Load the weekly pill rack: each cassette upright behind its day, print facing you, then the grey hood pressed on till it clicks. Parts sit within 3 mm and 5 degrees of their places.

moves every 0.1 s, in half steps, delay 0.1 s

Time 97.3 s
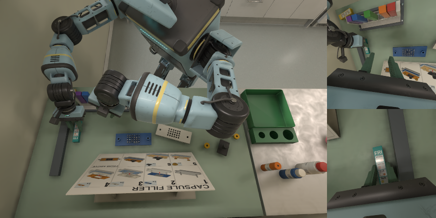C566 R405698309502590457400500494025e396645408 L449650312469595510593532481040e541602292

L474480485537444490500
L474482485534446489500
R500512500 L475484487534446487500
R500492500 L475486487536446484500
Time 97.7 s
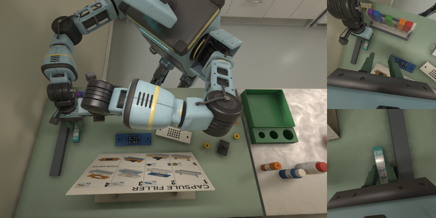C566 R405698309502590457400500494025e396645408 L444646310469593521594526523040e538602293

R502468500500500500500 L475488489535446482500
R506438499490500500500 L478490490535446481500
R511426502477502499500 L480490494534446479500
R521424504462502496500 L481494496534448477500e471500510
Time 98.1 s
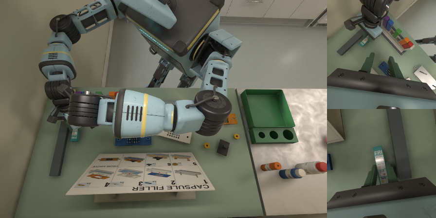C566 R406689308502588452400499495025e393641411 L439643306471589535574498568040e530604295

R535428509450500494500 L481496496534450475500e472498512
R549436518443500493500 L481498498533450473500
R558442525443500493500 L484500499533450471500
R563448526445500493500 L486502501532452469500
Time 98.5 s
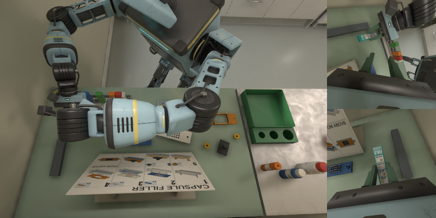C566 R413676311504568427400501496025e388644423 L435642306472584546544469584040e525604296

R563450528445500493500 L488504502532454469500
R554454526452500494500 L491506504527462472500
R541460520462500496500 L493506506520470478500
R528472515475500497500e509536514 L495506507513480485500
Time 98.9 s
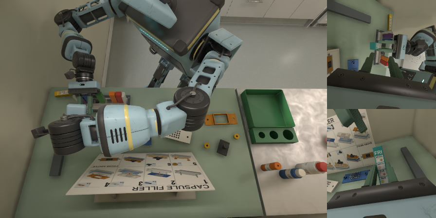C566 R426664317506535406400504495025e387658435 L432642306474579556505443582040e520606298

R519482510487500499500e504516507 L497508505508488490500
R509492504 L496506503
R502498500 L498502502
hold
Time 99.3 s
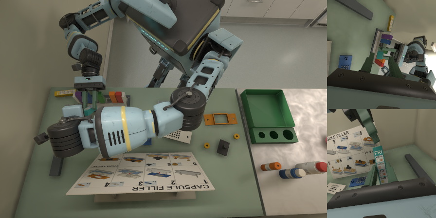C566 R431660319507524403400505494025e388663436 L431644307474577559492438578040e519607298

R500500500
hold
hold
L504516509502498502500
L508532519503496504500
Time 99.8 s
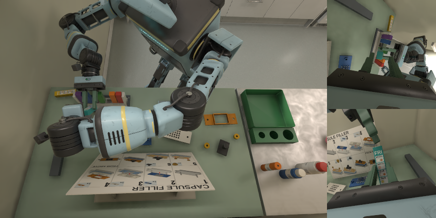C566 R431660319507524403400505494025e388662436 L431644308474577559492438578040e519607298

L504534522
L496528521
L491522518
L494514511
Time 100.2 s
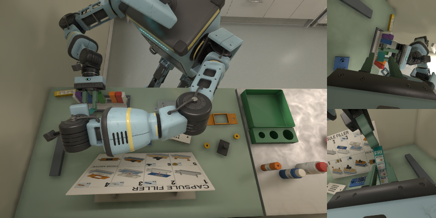C566 R431660319507524403400505494025e388662436 L431651313472576559491437577040e522610296

L499506504
L500502500
hold
L500500500500500500475
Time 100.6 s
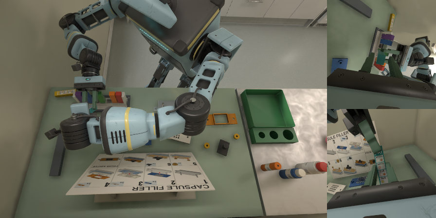C566 R431660319507524403400505494025e388662436 L431652313472576559491437577040e522610296

hold
hold
hold
hold
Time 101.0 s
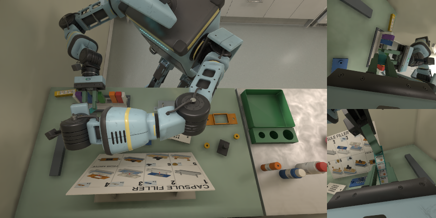C566 R431660319507524403400505494025e388663436 L431652313472576559491437577020e522610296

hold
R500502500500500500521 L500500502500500500495
hold
R500500498 L500498500
hold
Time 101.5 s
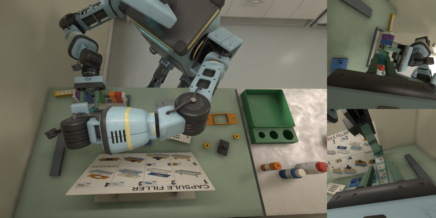C566 R430660320507523403400505494046e388663437 L431652314472576559491437577019e522610296

hold
hold
R500498512
R498492537
R494486560501502496500 L501492504496500501500e501484504
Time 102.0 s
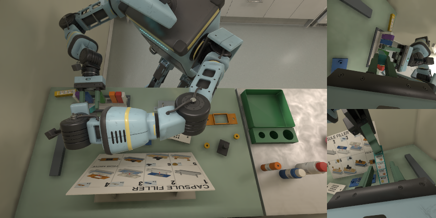C566 R431660320507523403400505494046e388663437 L431652313472576559491437577019e522610296

R490484580506504491500 L502476510490500502500
R476490593512512479500e485470585 L501462526480502502500
R455502599521522461500e488462599 L495460546470502502500
R434514593527528452500e496462601 L489466566462502502500
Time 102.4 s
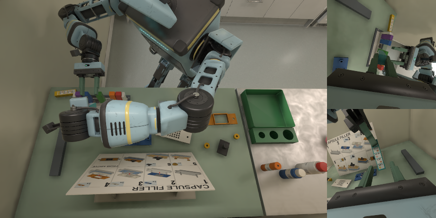C566 R426657339503529404401517502046e384657458 L431646317472581550493446584019e523600299

R416528579526534450500e503464593 L485480577462502502500
R403538563526538450500 L482492579464502501500
R398544552525540452500 L481504573465502501500
R407542546522538457500 L483508565467504501500e466462554
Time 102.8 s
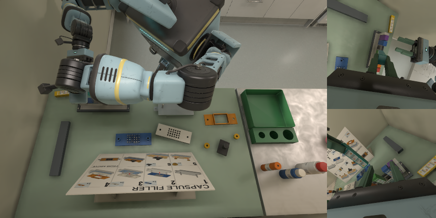C566 R407663356493548413419548533046e386650476 L427643334471592526494472596019e519586311

R423534541517534466500 L486516552469504500500e466478544
R442522535512526477500 L489516537473502499500e470492533
R464512524506514489500 L493516524477502499500e474502522
R482506514 L497514513484502499500e480508510
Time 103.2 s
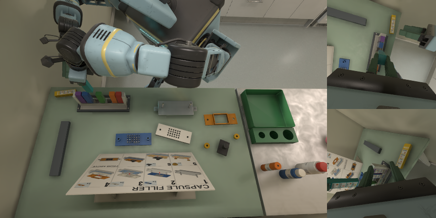C566 R393669363488560421440559554046e387648481 L425646344472596507496492600019e513583317

R493502506 L497512507492500500500e488510500
L498510502e493508497
R500500500500500500500 L500504500e498504498
hold
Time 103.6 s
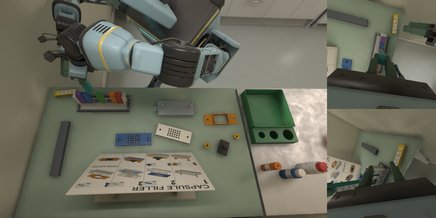C566 R391670365487560421442560556046e388647484 L424649346473596500497500600019e510585318

hold
hold
hold
L500520498
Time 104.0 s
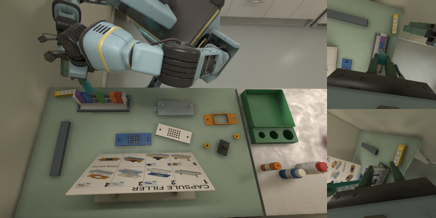C566 R391670365487560421442560556046e388647484 L424649346473596500497499600019e510585318

L498542498500502498500
L498560498
L498566498
L500566500
